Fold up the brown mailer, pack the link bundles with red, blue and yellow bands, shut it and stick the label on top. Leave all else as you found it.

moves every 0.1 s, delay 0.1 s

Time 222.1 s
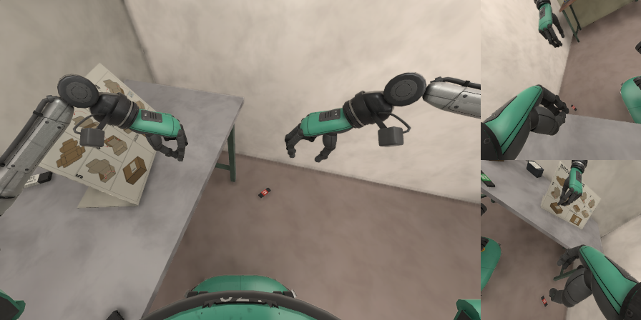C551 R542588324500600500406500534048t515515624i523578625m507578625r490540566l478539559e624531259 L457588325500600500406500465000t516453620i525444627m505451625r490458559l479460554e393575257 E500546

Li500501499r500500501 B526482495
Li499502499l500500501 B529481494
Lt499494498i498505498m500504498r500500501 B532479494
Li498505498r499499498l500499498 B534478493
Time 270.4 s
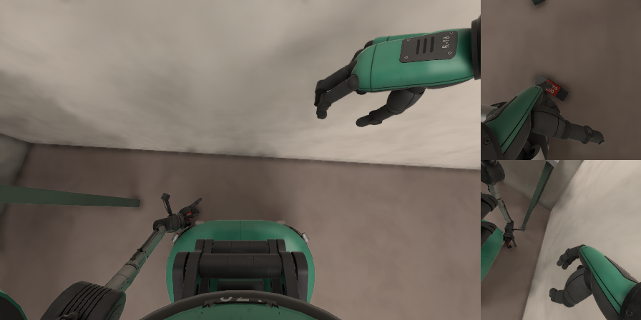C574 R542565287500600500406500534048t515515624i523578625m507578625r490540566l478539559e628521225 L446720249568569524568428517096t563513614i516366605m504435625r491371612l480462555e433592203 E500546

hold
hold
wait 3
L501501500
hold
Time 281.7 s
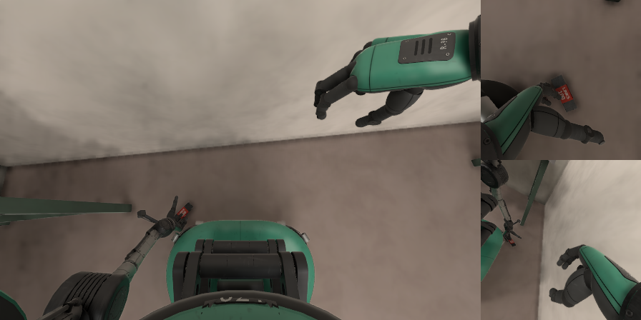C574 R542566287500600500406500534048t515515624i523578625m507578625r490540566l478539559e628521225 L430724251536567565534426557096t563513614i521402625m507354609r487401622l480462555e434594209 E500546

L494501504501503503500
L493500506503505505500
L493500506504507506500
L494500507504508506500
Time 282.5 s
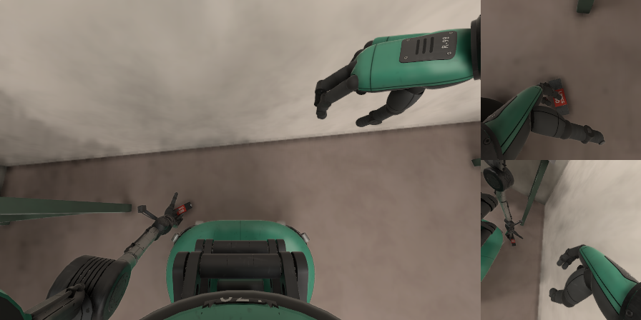C574 R542565286500600500406500534048t515515624i523578625m507578625r490540566l478539559e628521225 L425725255539567564551427545096t563513614i521402625m506353609r487401622l480462555e433594216 E500546

L495498509501506503500e502498518
L499500504500504501500e502500508
L500500502e501501503
hold
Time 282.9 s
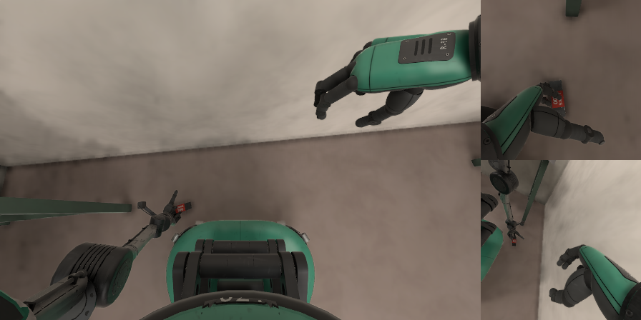C574 R542566287500600500406500534048t515515624i523578625m507578625r490540566l478539559e628521225 L424725258541567562555428542096t563513614i521402625m506353609r487401622l480462555e434594221 E500546

hold
hold
hold
L500500500
hold
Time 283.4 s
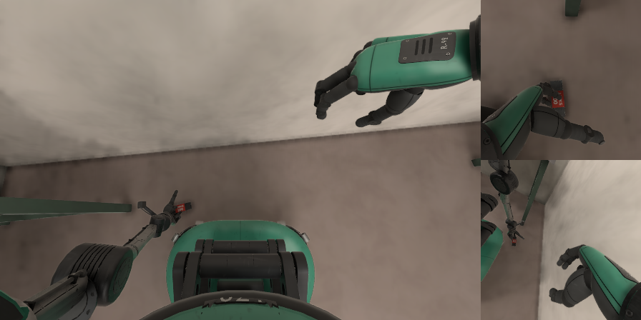C574 R542566287500600500406500534048t515515624i523578625m507578625r490540566l478539559e628521225 L424725258541567562555428542096t563513614i521402625m507354609r487401622l480462555e434594221 E500546

Le504501502
hold
hold
hold
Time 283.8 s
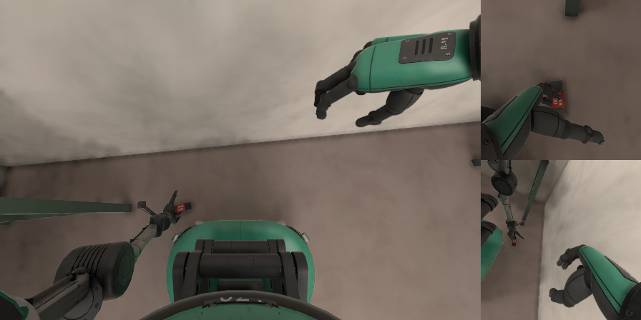C574 R542566287500600500406500534048t515515624i523578625m507578625r490540566l478539559e628521225 L424725258541567562555428542096t563513614i521402625m507354609r487401622l480462555e435594222 E500546

Le504500501
L500499503500501500500
L500499504500502500500
L499498506501503501500
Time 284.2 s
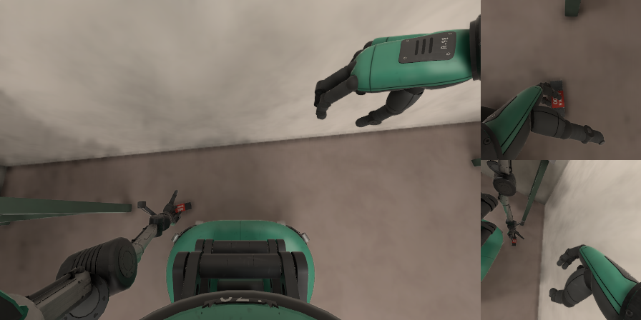C574 R542566287500600500406500534048t515515624i523578625m507578625r490540566l478539559e628521225 L424725259542567562555428541096t563513614i521402625m507353609r487401622l480462555e436594223 E500546

L499498507501503501500
L500498507501503501500
L497498507501503501500
L494495503500503501500e499501481
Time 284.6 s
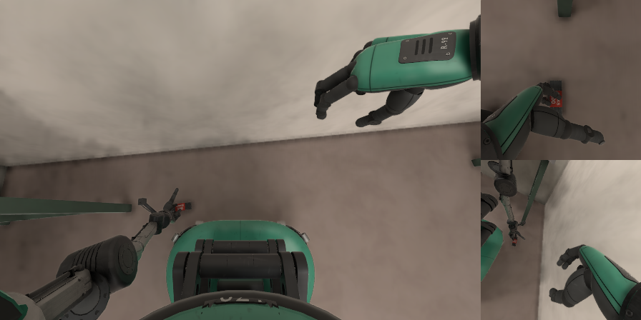C574 R542566287500600500406500534048t515515624i523578625m507578625r490540566l478539559e628521225 L424724261543567561557428539096t563513614i521402625m506353608r487401622l480462555e436594223 E500546

L500491499500504501500e500501461
L514490494500505499500e503500458
L521491494499504498500e506498469
L522494493498505497500e508499479
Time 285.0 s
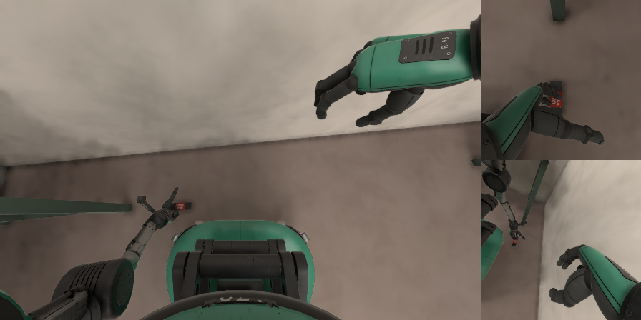C574 R542565287500600500406500534048t515515624i523578625m507578625r490540566l478539559e628521225 L425722261546568558560429536096t563513614i521402625m507354609r487401622l480462555e436594212 E500546

L524496493498506497500e509499485
L526497492499506497500e509499489
L526497493499506497500e508499491
L518499495499504498500e505499495
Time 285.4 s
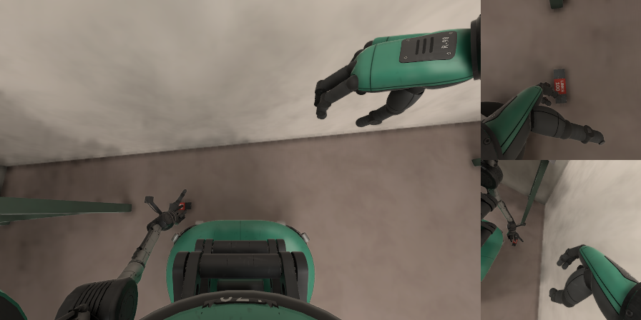C574 R542566287500600500406500534048t515515624i523578625m507578625r490540566l478539559e628521225 L436720257553567551560427533096t563513614i521402625m507354609r487401622l480462555e440593204 E500546

L507500498499502499500
hold
hold
hold
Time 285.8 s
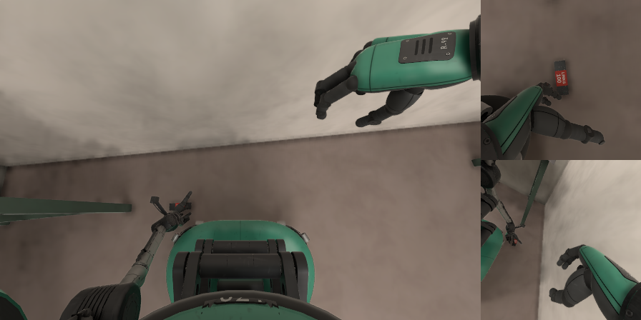C574 R542566287500600500406500534048t515515624i523578625m507578625r490540566l478539559e628521225 L439720256556567549560427532096t563513614i521402625m507354609r487401622l480462555e440593204 E500546

hold
hold
L499499500
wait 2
L500500500
hold
B502499500
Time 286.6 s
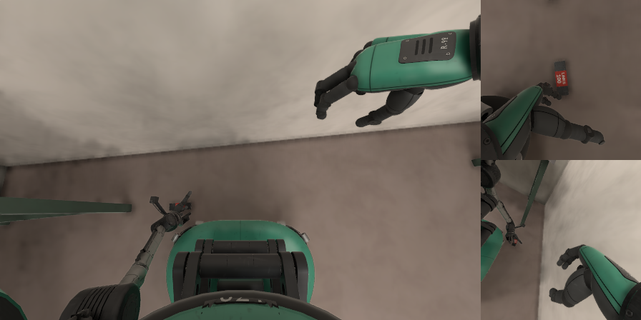C574 R542566287500600500406500534048t515515624i523578625m507578625r490540566l478539559e628521225 L439720256556567549560427532096t563513614i521402625m507354609r487401622l480462555e440593204 E500546

B510494499
B519488498
B527484497
B528484497
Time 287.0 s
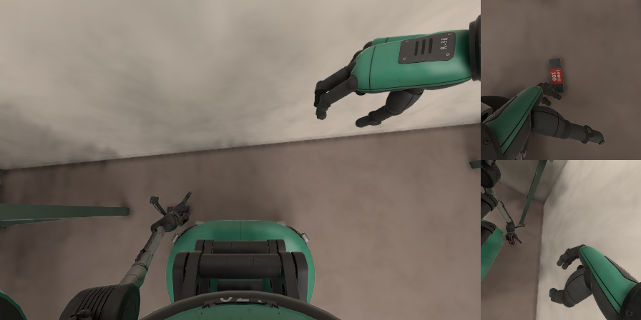C574 R542565287500600501406500534048t515515624i523578625m507578625r490540566l478539559e628521224 L439720256556567549560427532096t563513614i521402625m507354609r487401622l480462555e440594203 E500546

B523487498
B512493499
hold
hold
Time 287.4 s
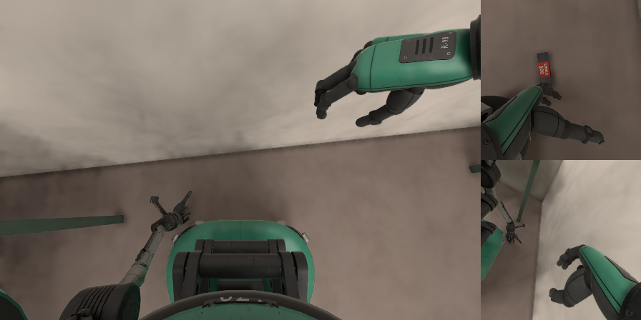C574 R542566287500600500406500534048t515515624i523578625m507578625r490540566l478539559e628521225 L439720256556567549560427532096t563513614i521402625m507354609r487401622l480462555e440593204 E500546

hold
hold
hold
hold
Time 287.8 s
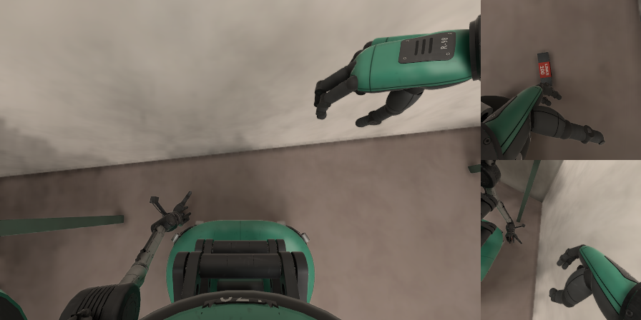C574 R542566287500600500406500534048t515515624i523578625m507578625r490540566l478539559e628521225 L439720256556567549560427532096t563513614i521402625m507354609r487401622l480462555e440593204 E500546

hold
hold
L503501498
L507502496500500499500
L509503495
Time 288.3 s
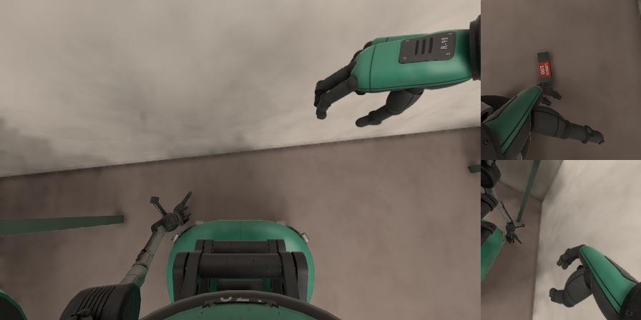C574 R542566287500600500406500534048t515515624i523578625m507578625r490540566l478539559e628521225 L440720255556567549560426532096t563513614i521402625m507354609r487401622l480462555e441594204 E500546

L508503495499500499500
L506504496499500499500
L504505498
L502506500
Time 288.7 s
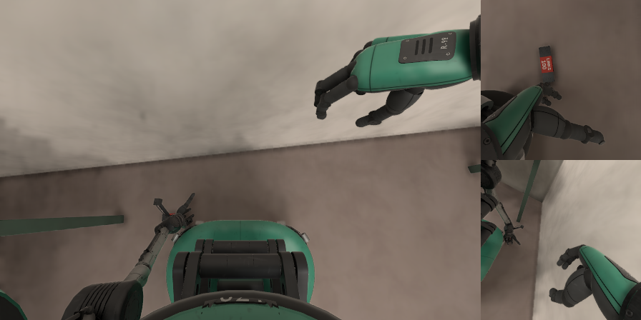C574 R542566287500600500406500534048t515515624i523578625m507578625r490540566l478539559e628521225 L443722254557566548559426533096t563513614i521402625m507354609r487401622l480462555e441594206 E500546

L501506500
L500506499
L499505500
L499504500
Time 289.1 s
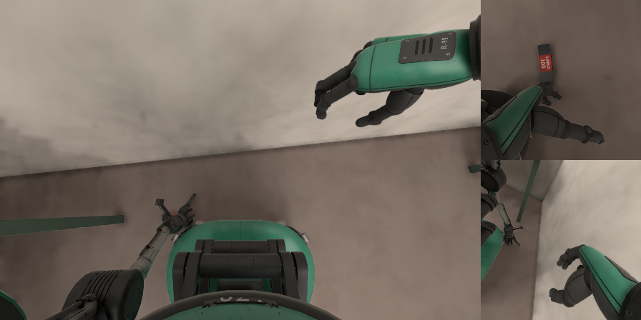C574 R542566287500600500406500534048t515515624i523578625m507578625r490540566l478539559e628521225 L443724254557566549559426533096t563513614i521402625m507354609r487401622l480462555e440594211 E500546

hold
L500500499
hold
hold
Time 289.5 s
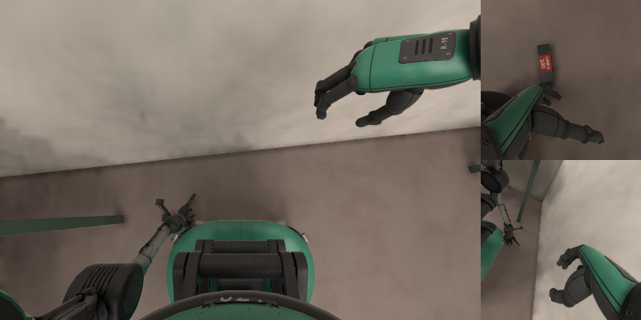C574 R542566287500600500406500534048t515515624i523578625m507578625r490540566l478539559e628521225 L443725254557566549559426533096t563513614i521402625m507354609r487401622l480462555e440594213 E500546

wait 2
B500504500
B499516500
B498533500
B498547500
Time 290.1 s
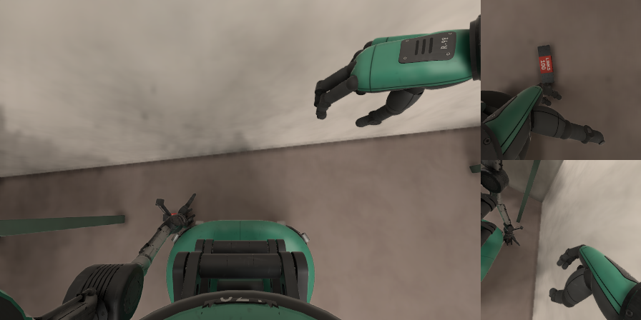C574 R542566287499600500406499534048t515515624i523578625m507578625r490540566l478539559e627521225 L442725254557567549559426533096t563513614i521402625m506356611r487401622l480462555e439594213 E500546

B498552501
B498547501
B498535500
B499517499
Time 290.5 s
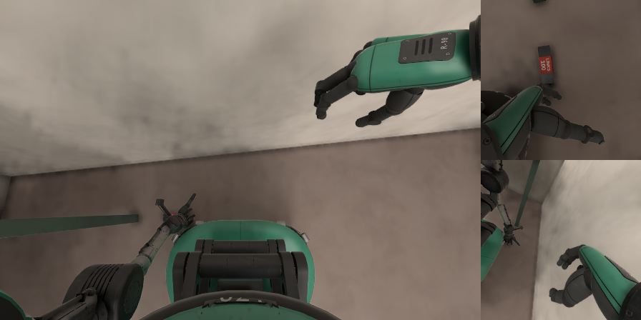C574 R543565287500600500406500534048t515515624i523578625m507578625r490540566l478539559e629521225 L444725254557566549558426533096t563513614i521402625m506356611r487401622l480462555e441594212 E500546

hold
hold
hold
hold
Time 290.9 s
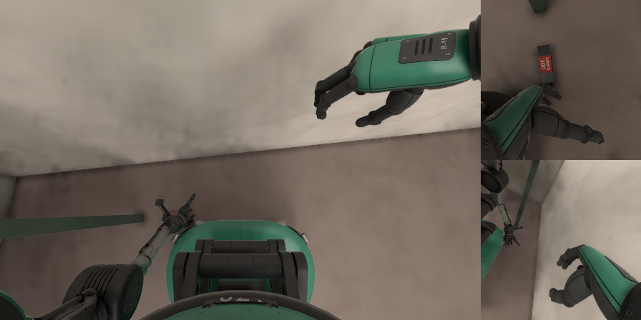C574 R542566287500600500406500534048t515515624i523578625m507578625r490540566l478539559e628521225 L442725254557567548559426533096t563513614i521402625m507354609r487401622l480462555e439594212 E500546

hold
hold
hold
B500503500
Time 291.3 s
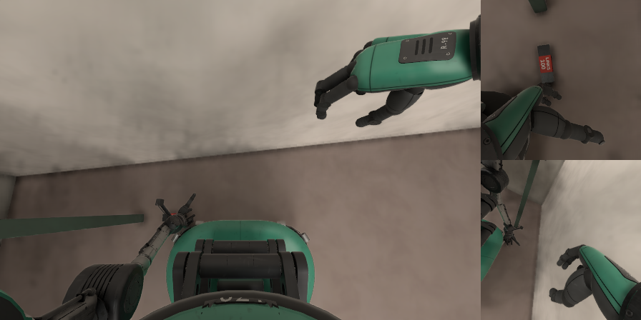C574 R542566287500600500406500534048t515515624i523578625m507578625r490540566l478539559e628521225 L443725254557566549559426533096t563513614i521402625m507354609r487401622l480462555e440594213 E500546

B500514500
B500530500
B500543500
B500548501
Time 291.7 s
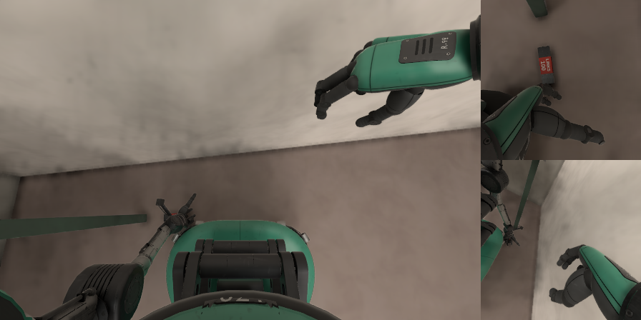C574 R542566287499600500406499534048t515515624i523578625m507578625r490540566l478539559e627521225 L442724254557567549559426533096t563513614i521402625m506356612r487401622l480462555e439594213 E500546

B501543500
B501528500
hold
hold
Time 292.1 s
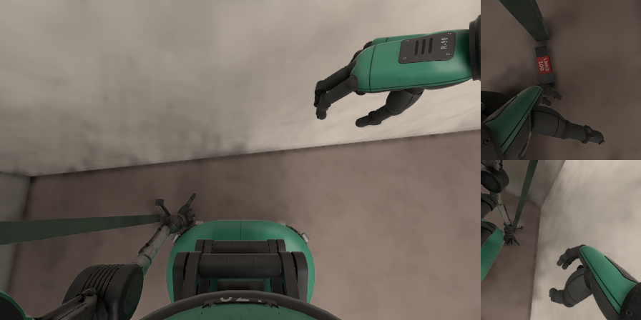C574 R543565287500600500406500534048t515515624i523578625m507578625r490540566l478539559e629521225 L444725254557566549558425533096t563513614i521402625m506356611r487401622l480462555e441594212 E500546

hold
hold
hold
hold
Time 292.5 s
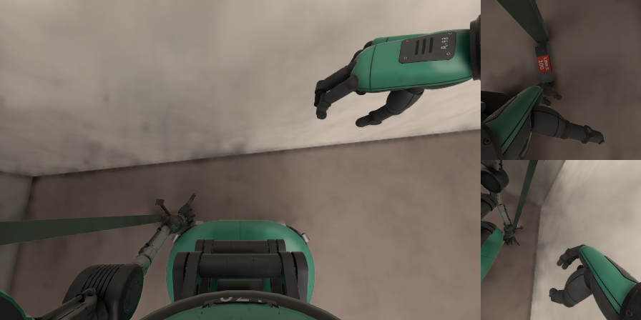C574 R542566287500600500406500534048t515515624i523578625m507578625r490540566l478539559e628521225 L443725254557566549559426533096t563513614i521402625m507354609r487401622l480462555e440594213 E500546

hold
L498500500
L496500499
L494500499
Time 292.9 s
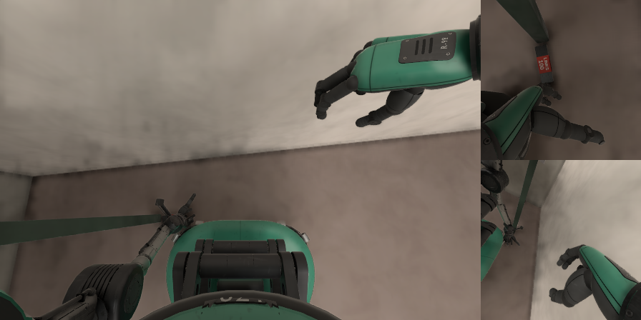C574 R542566287500600500406500534048t515515624i523578625m507578625r490540566l478539559e628521225 L443725254557566549559426533096t563513614i521402625m507355610r487401622l480462555e440594213 E500546

L493500499
L493500500
L494500499
L494500499
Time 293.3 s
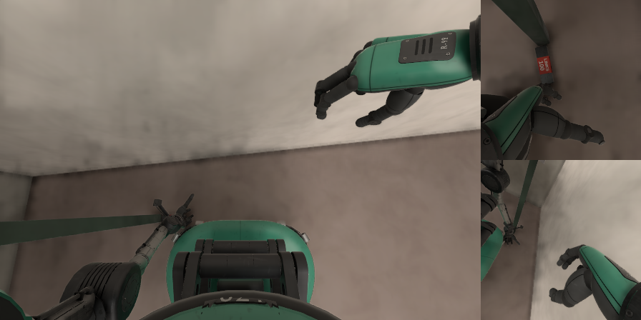C574 R542566287500600500406500534048t515515624i523578625m507578625r490540566l478539559e628521225 L441725254557566549558426533096t563513614i521402625m506356611r487401622l480462555e439594213 E500546

L494501499
L496501500500501500500
L498500500
hold
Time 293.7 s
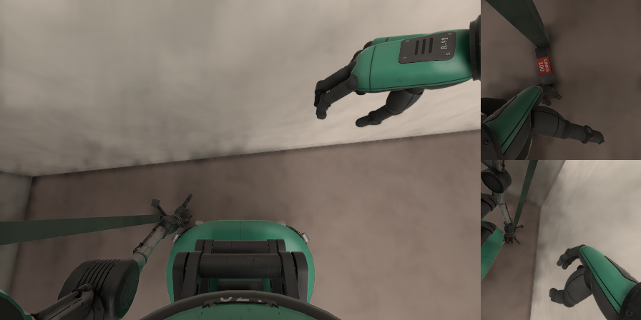C574 R542566287500600500406500534048t515515624i523578625m507578625r490540566l478539559e628521225 L439725254557566549558425533096t563513614i521402625m505358613r487401622l480462555e438594215 E500546

hold
L499496500500500502500
L500493500
L501491500499501503500e501498475
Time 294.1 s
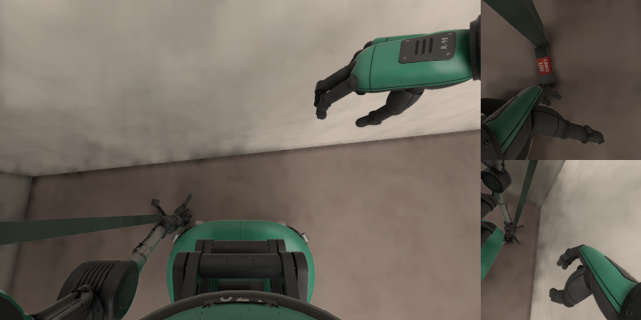C574 R542566287500600500406500534048t515515624i523578625m507578625r490540566l478539559e628521225 L439724253557567548559426533096t563513614i521402625m505358612r487401622l480462555e438594210 E500546

L501490500499500503500e502497478
L500490500500500503500e504497480
L500490501500500502500
L500490500500500502500
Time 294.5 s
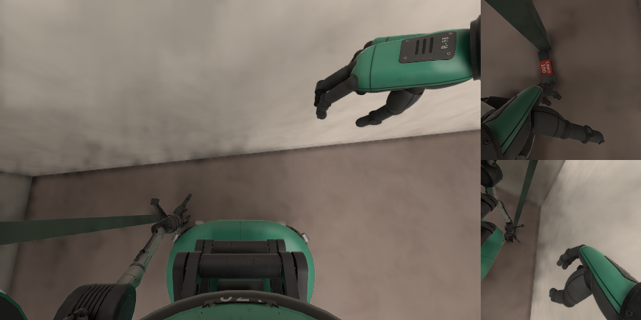C574 R542565287500600500406500534048t515515624i523578625m507578625r490540566l478539559e628521225 L439720253555569547562429533096t563513614i521402625m507354609r487401622l480462555e439593202 E500546

L499490500500500502500
L499490500500500502500
L498491501499500502500
L499494500
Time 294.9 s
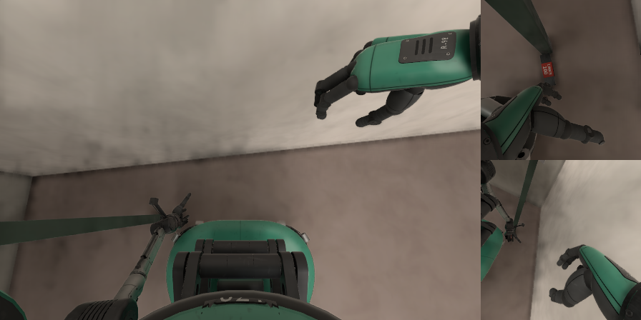C574 R542566287500600500406500534048t515515624i523578625m507578625r490540566l478539559e628521225 L438716253553571547564431534096t563513614i521402625m507354609r487401622l480462555e442592197 E500546

hold
hold
hold
L494504502501504501500
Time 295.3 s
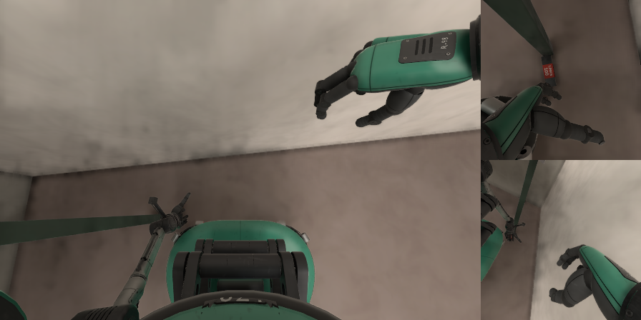C574 R542565287500600500406500534048t515515624i523578625m507578625r490540566l478539559e628521225 L438716253552572546564431534096t563513614i521402625m507354609r487401622l480462555e442592196 E500546

L487508503501509502500
L483510504502511502500
L483509503501511502500
L483509503501511502500
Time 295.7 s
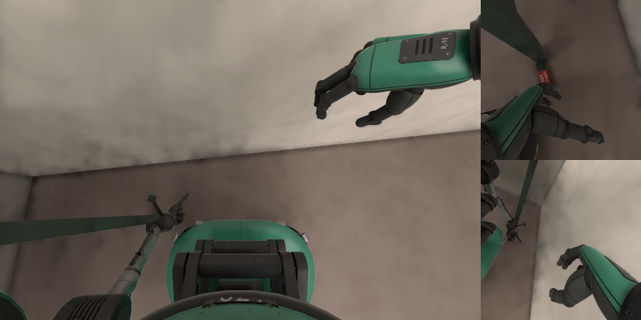C574 R542565287500600500406500534048t515515624i523578625m507578625r490540566l478539559e628521225 L433719254556572541570433524096t563513614i521402625m507354609r487401622l480462555e435593202 E500546

L484509504501510502500
L489508502501507502500
L495507500500504501500
L500507498499502500500
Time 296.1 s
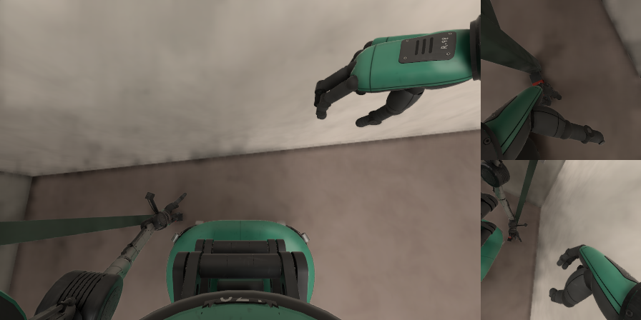C574 R542565287500600500406500534048t515515624i523578625m507578625r490540566l478539559e628521225 L428722255558573535573434515096t563513614i521402625m507354609r487401622l480462555e431593211 E500546

L500507499499502500500
L501507499
L500506499499502501500
L500504496
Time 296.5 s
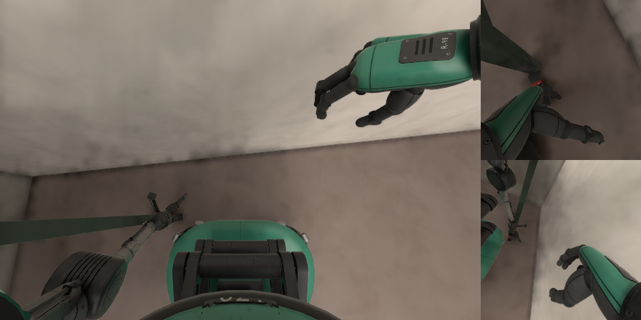C574 R542565287500600500406500534048t515515624i523578625m507578625r490540566l478539559e628521225 L428725255559574533574434514096t563513614i521402625m507354609r487401622l480462555e432594219 E500546

L500503494
L501502493499500500500
L502501494
L502501493499499499500
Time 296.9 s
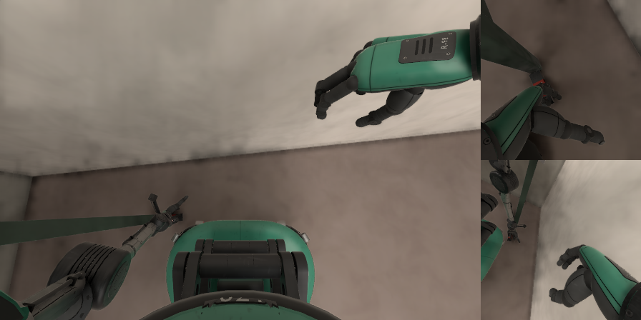C574 R542565287500600500406500534048t515515624i523578625m507578625r490540566l478539559e628521225 L428726253559574532574435515096t563513614i521402625m508354609r487401622l480462555e433594221 E500546

L501501492
L501501492499500500500
L501501493498500500500
L500497498499500499500e492499487
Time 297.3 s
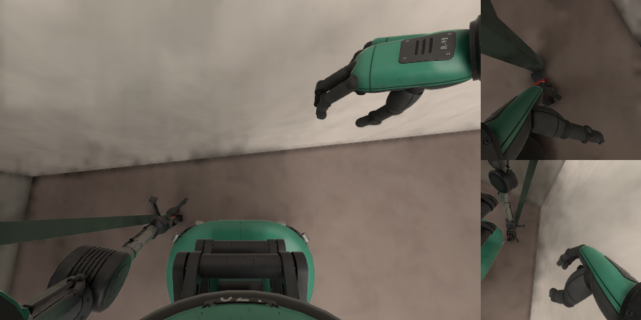C574 R542566287500600500406500534048t515515624i523578625m507578625r490540566l478539559e628521225 L429727250559574532574435515096t563513614i521402625m511355610r487401622l480462555e433594220 E500546

L503493500e484497475
L507490499500501499500e485496471
L506489501e491496474
L503488503501501500500
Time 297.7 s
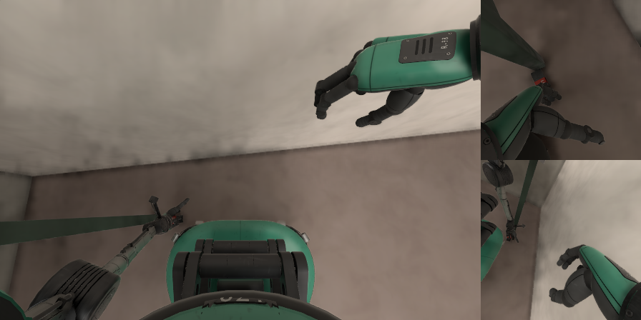C574 R542565287500600500406500534048t515515624i523578625m507578625r490540566l478539559e628521225 L431724250560574530574435515096t563513614i521402625m507354609r487401622l480462555e428593210 E500546

L501490503
L501493502501501500500
hold
hold
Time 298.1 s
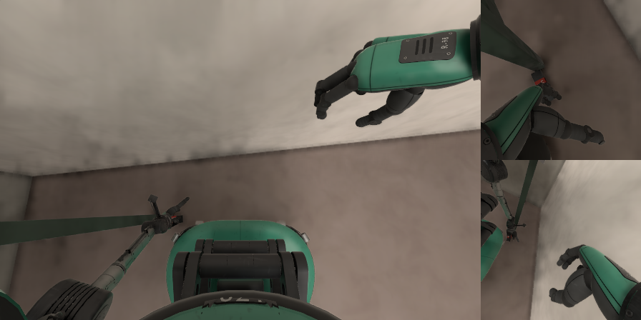C574 R542565287500600500406500534048t515515624i523578625m507578625r490540566l478539559e628521225 L431721250560574530575435513096t563513614i521402625m507354609r487401622l480462555e427592205 E500546

hold
L506493513500500499500
L512486526499500498500
L516482534499499497500
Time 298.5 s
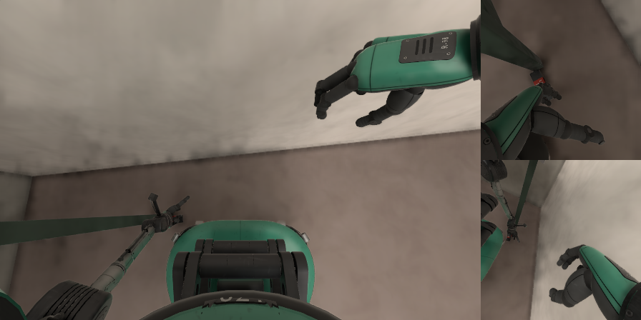C574 R542565287500600500406500534048t515515624i523578625m507578625r490540566l478539559e628521225 L432719254561574530574434513096t563513614i521402625m507354609r487401622l480462555e427591204 E500546

L517484534
L519485534500500498500
L520487534500500497500
L520488534500500497500e503502514
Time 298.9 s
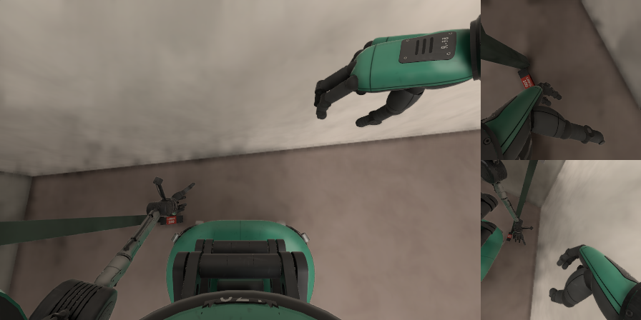C574 R542565287500600500406500534048t515515624i523578625m507578625r490540566l478539559e628521225 L441712269563572529571431514096t563513614i521402625m507354609r487401622l480462555e430592206 E500546

L520488534500500497500e503503516
L520488533500500497500e505502517
L519489531500500497500e504502518
L513492521e501500513
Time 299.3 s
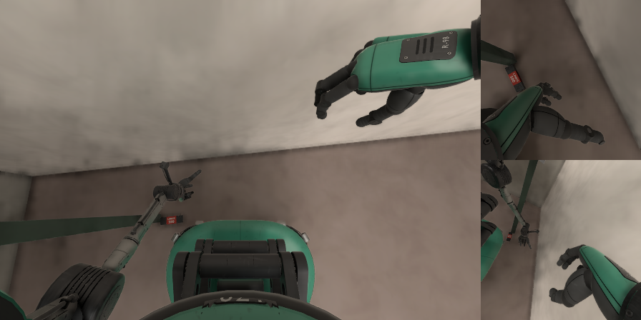C574 R542565287500600500406500534048t515515624i523578625m507578625r490540566l478539559e628521225 L449707283566569530568428514096t563513614i521402625m507354609r487401622l480462555e431593213 E500546

hold
hold
hold
Lt507499496i500502501m499508506r500493499l500501505
Lt510499495i501486496m497509507r499486496l500500506
